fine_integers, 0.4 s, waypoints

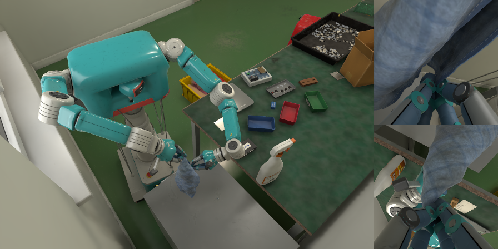R 551 88 966, 8 60 -80, -98 18 4, 0, tips 0 -2 123, 6 0 128, 0 4 127, -7 0 128. L 532 126 815, -24 -88 -40, -17 -37 91, 0, tips 0 5 125, 8 0 128, 0 -6 128, -4 0 127. Camera 1002 -49 1756, -58 22 -79, 41 91 -5
55133,8816,96614,-16559,20098,5940,0,0,-206,12322,584,0,12761,0,431,12714,-718,0,12791,53175,12591,81538,19630,-3235,-1293,0,0,467,12463,804,0,12840,0,-596,12775,-448,0,12720

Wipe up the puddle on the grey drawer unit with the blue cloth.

55852,8506,96380,-15096,21382,6567,0,0,2661,9899,-4089,0,8279,0,-4275,8348,4018,0,8238,53697,13535,81603,20065,-3202,-866,0,0,-2654,9901,-4357,0,8251,0,4265,8315,4265,0,8342
